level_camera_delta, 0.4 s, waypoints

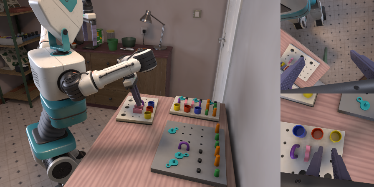R -7 648 1168, 32 94 -7, -20 0 -98, 24. L -305 341 1387, 0 100 0, -56 0 83, 128. Camera 1555, 0 45 89, 100 0 0

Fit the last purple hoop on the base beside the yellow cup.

R582499380500504499510 L501500500500500500500
